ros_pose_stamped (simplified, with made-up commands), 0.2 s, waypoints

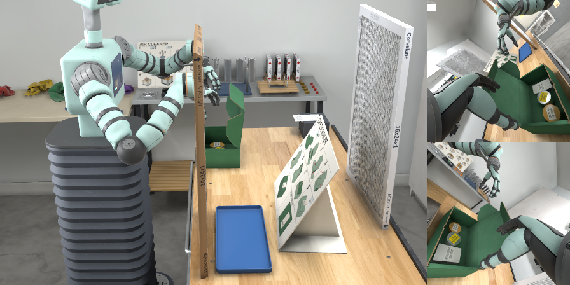R 424 -132 1190, 25 24 -94, 46 82 33, 65, tips 13 3 106, 18 79 107, 3 82 106. L 426 129 1191, 25 -24 -94, -45 83 -33, 71, tips 13 2 105, 18 -81 105, 4 -82 105. Base. Camera 479 -1939 1821, -2 92 -39, 100 2 -2
right_pose: {position: {x: 0.4241, y: -0.1318, z: 1.1905}, orientation: {x: 0.257, y: 0.950, z: 0.150, w: 0.093}}
right_gripper: {position: 0.0651}
right_thumb: {thumb_x: 0.0127, thumb_y: 0.0027, thumb_z: 0.1062}
right_index: {index_x: 0.0177, index_y: 0.0790, index_z: 0.1066}
right_middle: {middle_x: 0.0033, middle_y: 0.0819, middle_z: 0.1055}
left_pose: {position: {x: 0.4262, y: 0.1288, z: 1.1908}, orientation: {x: -0.251, y: 0.952, z: -0.149, w: 0.092}}
left_gripper: {position: 0.0715}
left_thumb: {thumb_x: 0.0125, thumb_y: 0.0021, thumb_z: 0.1048}
left_index: {index_x: 0.0177, index_y: -0.0815, index_z: 0.1052}
left_middle: {middle_x: 0.0036, middle_y: -0.0825, middle_z: 0.1053}
base: {forward: 0.0000, left: 0.0000, turn_left: 0.000}

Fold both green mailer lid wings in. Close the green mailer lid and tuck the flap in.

right_pose: {position: {x: 0.4660, y: -0.1288, z: 1.2138}, orientation: {x: 0.251, y: 0.939, z: 0.197, w: 0.127}}
right_gripper: {position: 0.0734}
right_thumb: {thumb_x: 0.0128, thumb_y: -0.0036, thumb_z: 0.1051}
right_index: {index_x: 0.0177, index_y: 0.0824, index_z: 0.1058}
right_middle: {middle_x: 0.0033, middle_y: 0.0831, middle_z: 0.1055}
left_pose: {position: {x: 0.4689, y: 0.1236, z: 1.2132}, orientation: {x: -0.244, y: 0.942, z: -0.197, w: 0.124}}
left_gripper: {position: 0.0734}
left_thumb: {thumb_x: 0.0127, thumb_y: 0.0036, thumb_z: 0.1045}
left_index: {index_x: 0.0177, index_y: -0.0822, index_z: 0.1049}
left_middle: {middle_x: 0.0036, middle_y: -0.0830, middle_z: 0.1053}
base: {forward: -0.0001, left: -0.0001, turn_left: 0.000}
